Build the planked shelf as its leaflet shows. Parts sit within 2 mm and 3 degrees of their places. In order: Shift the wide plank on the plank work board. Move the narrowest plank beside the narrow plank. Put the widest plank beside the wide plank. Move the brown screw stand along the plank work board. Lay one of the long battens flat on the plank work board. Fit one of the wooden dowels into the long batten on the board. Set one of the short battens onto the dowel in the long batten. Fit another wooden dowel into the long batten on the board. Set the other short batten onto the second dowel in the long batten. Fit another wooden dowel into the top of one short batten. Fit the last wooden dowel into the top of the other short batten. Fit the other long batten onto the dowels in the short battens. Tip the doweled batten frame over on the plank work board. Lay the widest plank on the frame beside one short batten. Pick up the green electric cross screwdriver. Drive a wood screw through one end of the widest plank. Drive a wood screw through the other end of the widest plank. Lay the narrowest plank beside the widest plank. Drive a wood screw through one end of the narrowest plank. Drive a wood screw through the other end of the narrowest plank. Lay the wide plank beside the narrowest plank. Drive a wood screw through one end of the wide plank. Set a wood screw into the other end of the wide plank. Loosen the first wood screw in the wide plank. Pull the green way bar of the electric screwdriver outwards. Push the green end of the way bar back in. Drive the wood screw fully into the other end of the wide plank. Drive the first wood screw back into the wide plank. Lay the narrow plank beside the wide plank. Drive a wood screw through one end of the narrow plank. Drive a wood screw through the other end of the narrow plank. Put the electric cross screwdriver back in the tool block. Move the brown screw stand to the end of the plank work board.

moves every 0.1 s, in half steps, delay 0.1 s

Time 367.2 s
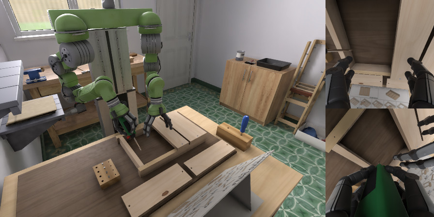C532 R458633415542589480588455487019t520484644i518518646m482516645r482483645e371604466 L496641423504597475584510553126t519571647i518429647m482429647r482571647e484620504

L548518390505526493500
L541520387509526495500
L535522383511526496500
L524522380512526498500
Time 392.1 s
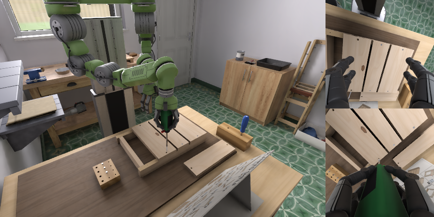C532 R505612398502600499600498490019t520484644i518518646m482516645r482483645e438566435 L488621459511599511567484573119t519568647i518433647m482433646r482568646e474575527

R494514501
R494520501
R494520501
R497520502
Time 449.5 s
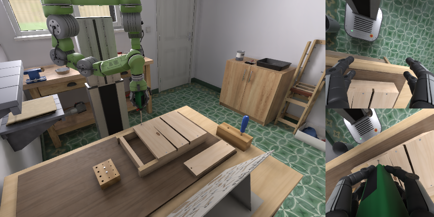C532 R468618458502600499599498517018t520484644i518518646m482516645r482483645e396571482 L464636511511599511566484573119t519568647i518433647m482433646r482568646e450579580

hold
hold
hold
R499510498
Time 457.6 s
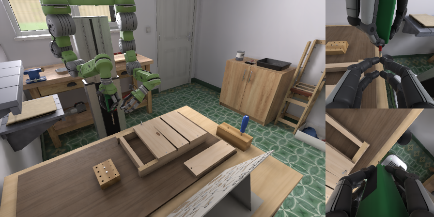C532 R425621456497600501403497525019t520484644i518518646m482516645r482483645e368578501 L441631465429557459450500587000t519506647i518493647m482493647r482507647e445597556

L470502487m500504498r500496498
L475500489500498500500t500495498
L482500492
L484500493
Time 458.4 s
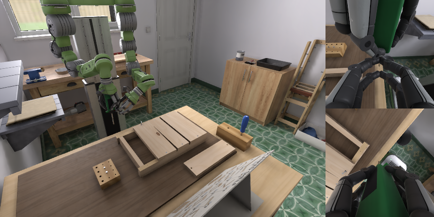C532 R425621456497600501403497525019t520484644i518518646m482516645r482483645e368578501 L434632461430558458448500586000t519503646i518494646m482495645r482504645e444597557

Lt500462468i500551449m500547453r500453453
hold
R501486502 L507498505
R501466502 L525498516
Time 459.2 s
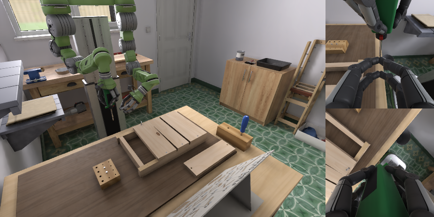C532 R425613456497600502403497525019t520484644i518518646m482516645r482483645e369573501 L441632465430557458448500586000t519502645i518494646m482496645r482504645e445597557

hold
Lt499463469
Lt499464469i500550450r500454454
Lt500469475i500546459m500541463r500459463 B502501500
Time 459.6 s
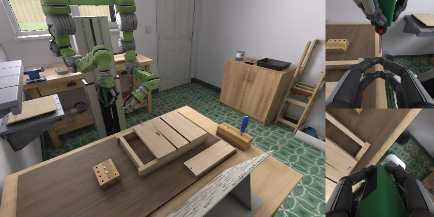C532 R425611456497600502403497525019t520484644i518518646m482516645r482483645e369571500 L442632466430558458448500586000t518502645i518494646m482496645r482504645e445597558

L499498503t500474480i500540468m500535471r500465471 B509503500
Lt500480485i500532476m500528479r500472479 B520507500
Lt500486491i500524485m500520487r500480487 B531510500
Lt500492495i500514492m500510494r500490494 B540514500
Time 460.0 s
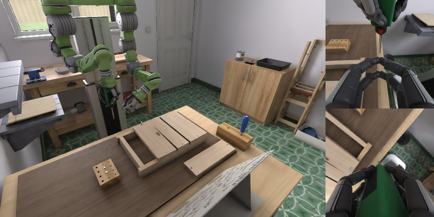C532 R428611454498600502403497525019t520484644i518518646m482516645r482483645e372572498 L445632464430558458448500586000t518504645i518494645m482495644r482505644e448597555

Lt500499498i500504498m500501499r500500499 B548516500
Lt500501500i500500499m500497501r500503501 B554518500
Lt500501499i500500499m500497500 B557519500
Lt500507501i500494502m500492502r500508502 B558520500
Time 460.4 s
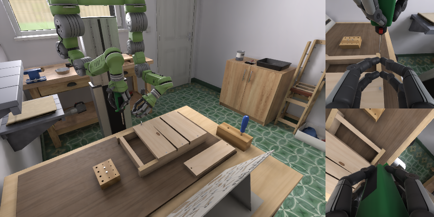C532 R446611440497600502403497525019t520484644i518518646m482516645r482483645e388572486 L464632450430558458448500586000t518507645i518493645m482493645r482508645e463597544

Lt500504501i500497502m500497502r500503502 B557519500
Lt500503501m500498502 B553518501
Lt500501501i500502501 B547516501
Lt500500501i500503500m500503500r500497500 B540514500
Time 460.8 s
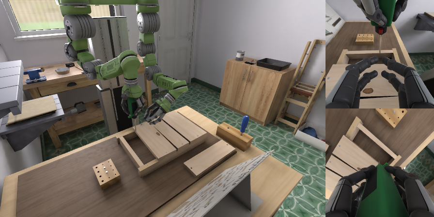C532 R466612426497600502403497524019t520484644i518518646m482516645r482483645e407571472 L483632436430558458448499586006t518511646i518490647m482488647r482511647e483597529

Lt500499501i500504500m500504500r500496500 B532510500
Lt500497500m500504500r500496500 B521507500
Lt500496500m500504500r500496500 B510503500
Lt500496500i500502500m500504500
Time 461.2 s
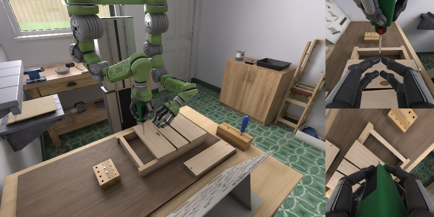C532 R476612418497600502403496524019t520484644i518518646m482516645r482483645e419571464 L494633429430557458448499586000t518510647i518493647m482492647r482508647e494597521

R491494505 Lt500496500
Lt500488493i500521488m500520489r500480489
Lt500472482i500541469m500540470r500459470
Lt500474482i500539470
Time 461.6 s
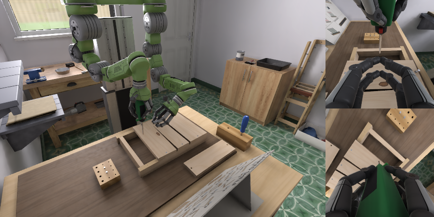C532 R475611419497600502403497524019t520484644i518518646m482516645r482483645e419571463 L492632429430558458448500586000t518506646i518495647m482495646r482505646e495597521

Lt500481488i500530480m500530480r500469480
Lt500488493i500521488m500521488r500479488
Lt500495497i500511494m500511494r500489494
Lt500501499i500502498m500502498r500498498
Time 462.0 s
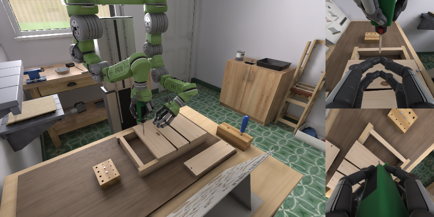C532 R476611418497600502403497525019t520484644i518518646m482516645r482483645e419571463 L493632428430558458448499586000t518506645i518496646m482495646r482505646e495597520

Lt500501499
R505498497 Li500502499
R523502484499502498500
R546506472498504497500
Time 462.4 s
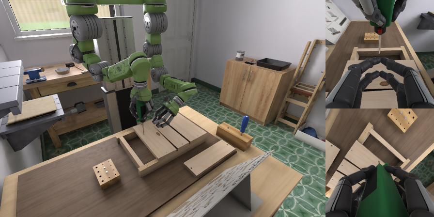C532 R476611418497600502403497525019t520484644i518518646m482516645r482483645e420571463 L493632429430558458448500586000t518509645i518495646m482493646r482506646e495597520

R569510456496508493500 Lt500503501i500497501m500498501r500502501
R585508447496508493500e566500453 Lt500502501
R592504443e573486447 Li500498501m500499501
R587502446499498498500e578484444 Lm500501500r500499500e500500500
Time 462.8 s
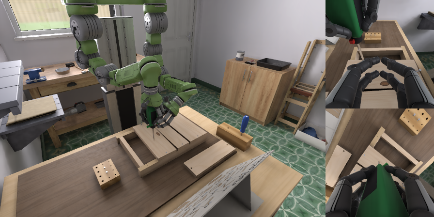C532 R491614408500600501404500529019t520484644i518518646m482516645r482483645e430573455 L493632429430558458448500586002t518511646i518493647m482492647r482508647e495597520

R573510454501492502500e572488448 Lt500499500i500501500e502498499
R551518469502490503500 Lt500498500i500502500m500502500r500498500
R526526485 Lt500491495i500517491m500516491r500484491
R507526496 Lt500502501i500501500m500500499r500501500
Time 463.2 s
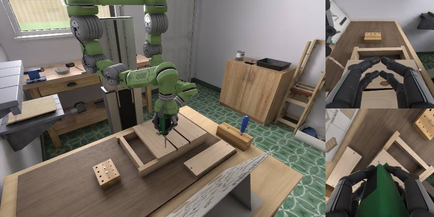C532 R504617400497600503403497525019t520484644i518518646m482516645r482483645e444569444 L493632429430558458448500586000t518509646i518494647m482493647r482507647e495596520

R497514502499500498500 Lt500499502i500499501m500500501r500500501
R497502502 Lt500500501r500500501
Lt500496500m500502500
Lt500490495i500516492m500514492r500485492
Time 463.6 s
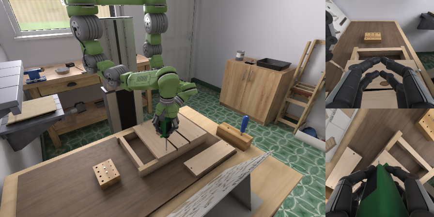C532 R505620399498600502403497524019t520484644i518518646m482516645r482483645e445571444 L493632429430558458448500586000t518509647i518494647m482493647r482507647e495596520

Lt500475484i500537473m500535474r500464474
Lt500476484e501488497
R498502501 Lt500483490i500526483m500524485r500475484
R498508501 Lt500491495i500517490m500515492r500485491
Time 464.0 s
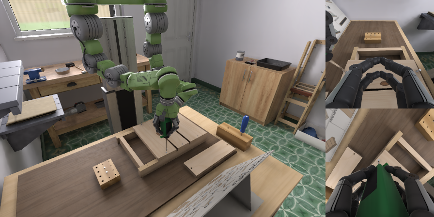C532 R505620399498600502403498524019t520484644i518518646m482516645r482483645e445571444 L493632429430558458448500586000t518506645i518496646m482495645r482505645e495596520

R496514500 Lt500498498i500507496m500504497r500495497
R498512501 Lt500501499i500502499m500500499r500499499
R498514501 Lt500501499i500501499r500499499
R499516503
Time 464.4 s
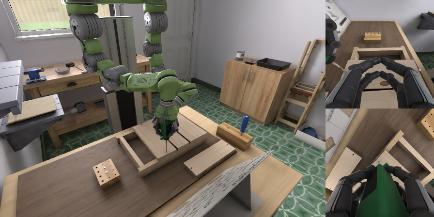C532 R505624399498600502403498525019t520484644i518518646m482516645r482483645e445572444 L493632429430558458448500586000t518509645i518496646m482493645r482506645e495595520

R498522504
R495528503
R495530503 Lt500487494i500518489m500518490r500482490
R497530502 Lt500472482i500537470m500536471r500463471
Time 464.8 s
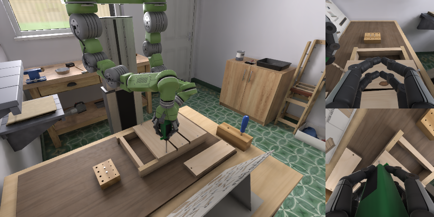C532 R505624399498600502403498526018t521484644i518519646m482516645r482483645e445572443 L492632429430558458448500586000t518509645i518496645m482493645r482506645e495595520

Lt500474483m500535472
R497528502 Lt500481488i500527480m500526482r500473481
Lt500488493i500519488m500517490r500482489
R495524503 Lt500495497i500510495m500508496r500491495
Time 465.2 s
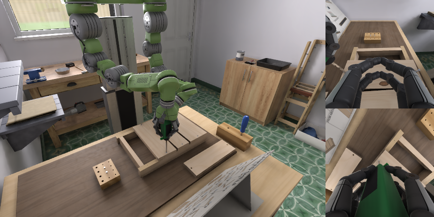C532 R505624399498600502404498526018t521485644i518519646m482516645r482483645e446572443 L492632429430558458448500586000t518507643i518497644m482495643r482505643e495595520

Lt500503500i500500501m500499500r500501500
R497520502 Lt500503500i500497501m500497501r500503501
R497514502 Lt500502500
R497508502 Lt500497499i500504498m500504498r500496498
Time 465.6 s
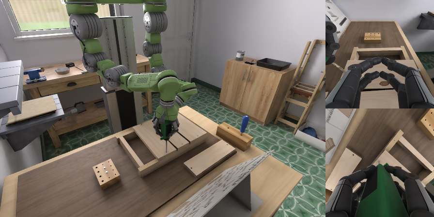C532 R505624399498600502404498526018t521484644i518519646m482516645r482483645e446572443 L493632429430558458448500586000t518511644i518495645m482492644r482507644e495595520

R497498502 Lt500480489i500527481m500527483r500473482
R498490501 Lt500468477i500542461m500542463r500458462
R499482503 Li500539463m500539465r500461464
R498476504 Lt500477484i500532473m500532475r500468474
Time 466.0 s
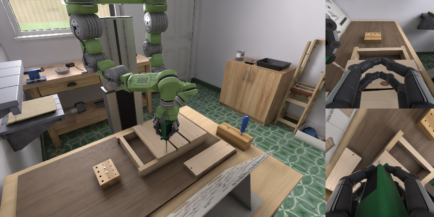C532 R505623399498600503403497525018t521484644i518518646m482516645r482483645e445571443 L493632429430558458448500586000t518507642i518498643m482496642r482505642e495595520

R498478504 Lt500484489i500525481m500524483r500475482
Lt500490494i500517489m500516490r500483490
R498496501 Lt500497498i500509495m500508496r500491496
Lt500502501i500500501m500499501r500500501
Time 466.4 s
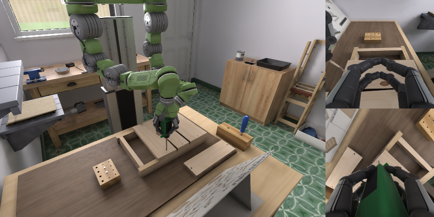C532 R505620399498600502403498524018t521484644i518518646m482516645r482483645e445570444 L493632429430558458448500586000t518508642i518497643m482495642r482505642e495595520

Lt500504502i500496503m500496503r500504503
Lm500497502r500503502
Lt500497498i500505497m500506497r500495497
Lt500479488i500529479m500529480r500471480
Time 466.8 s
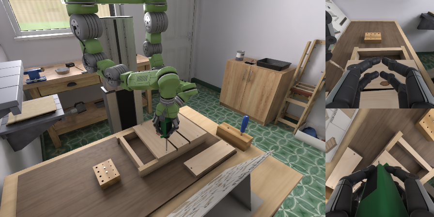C532 R505620399498600502403498524018t521484644i518518646m482516645r482483645e445570444 L493632429430558458448500586001t518511643i518494645m482491644r482508644e495595520

Lt500466476i500543458m500542461r500458460
Li500541459m500541461r500459460
Lt500475483i500535469m500534472r500466471
Lt500481488i500529478m500527481r500473480
Lt500488492i500522485m500520487r500479487
Lt500494496i500514492m500513494r500487493
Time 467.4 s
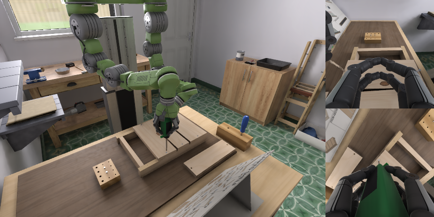C532 R505620399498600502403498524018t521484644i518518646m482516645r482483645e445570444 L493632429430558458448500586000t518507641i518497643m482495641r482505641e495595520

Lt500499500i500505498m500504499r500495499
Lt500505502i500496503m500496503r500504503
Lt500504502m500496503
hold
Lt500488495i500517490m500517491r500483491
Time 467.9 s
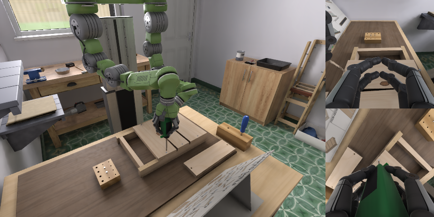C532 R505620399498600502403498524018t521484644i518518646m482516645r482483645e445570444 L493632429430558458448500586001t518511643i518495645m482492644r482508644e495595520

Lt500472483i500537470m500537472r500463472
Lt500465473i500544453m500545455r500455455
Lt500471478i500539463m500540464r500461464
Lt500477484i500533472m500533474r500468474
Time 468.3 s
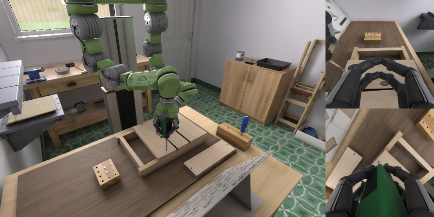C532 R505620399498600502403498524018t521484644i518518646m482516645r482483645e445570444 L493632429430558458448500586000t518507642i518498643m482495642r482504642e495595520

Lt500484490i500526481m500526482r500475482
Lt500490494i500518488m500518489r500483489
Lt500496498i500510495m500510495r500491495
Lt500502501i500501500m500501500r500499500
Lt500504503i500496503m500496503r500504503
hold
Lt500498499i500502499m500503499r500497499
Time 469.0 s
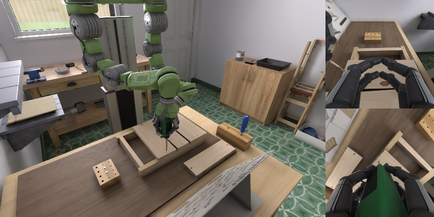C532 R505620399498600502403498524018t521484644i518518646m482516645r482483645e445570444 L493632429430558458448500586000t518511644i518495645m482492644r482508644e495595520

Lt500480488i500527481m500527482r500473482
Lt500467477i500543460m500543462r500457462
Lt500468476i500542458m500543459r500458459
Lt500474482i500536468m500536470r500464470
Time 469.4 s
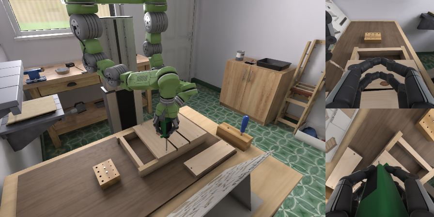C532 R505620399498600502403498524018t521484644i518518646m482516645r482483645e445570444 L493632429430558458448500586000t518506641i518498643m482495642r482504641e495595520

Lt500481487i500530476m500530478r500471478
Lt500487491i500523484m500522485r500478485
Lt500493496i500515492m500514492r500487493
Lt500499500i500506498m500506498r500495498
Lt500505503i500496503m500496503r500504503
Lt500504502
hold
Lt500483491i500523485m500523486r500477486
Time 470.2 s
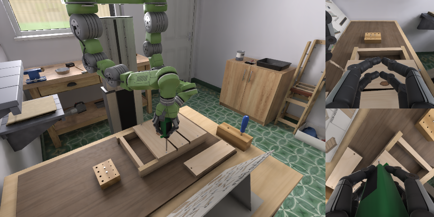C532 R505620399498600502403498524018t521484644i518518646m482516645r482483645e445570444 L493632429430558458448500586001t518511644i518495645m482492644r482508644e495595520

Lt500468479i500541464m500541465r500459466
Lt500466474i500543455m500544456r500456456
Lt500473480i500537465m500538467r500463467
Lt500480485i500531474m500531476r500470476
